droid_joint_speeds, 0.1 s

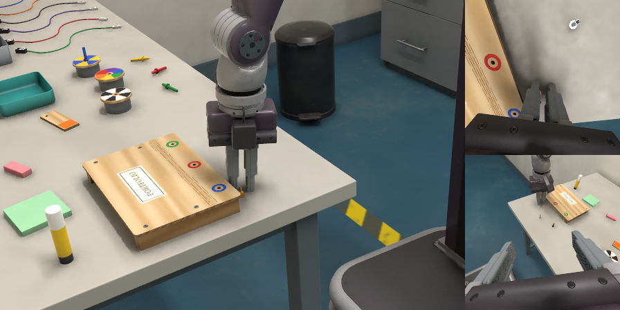R joints 25 39 41 120 -68 -60 140, 354 -131 216, 47 66 -58, 88 -40 26, 94. L joints -4 76 32 41 4 26 70, 539 147 13, 7 -4 -100, -93 35 -8, 14. Torso joints 873. Camera 868 920 543, -33 -80 -50, -90 43 -9

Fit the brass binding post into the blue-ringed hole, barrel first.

[0.00, 0.00, 0.00, 0.00, 0.00, 0.00, 0.00, 0.00, -0.01, -0.05, 0.05, 0.04, -0.09, -0.10, 0.10, 0.89, 0.000]
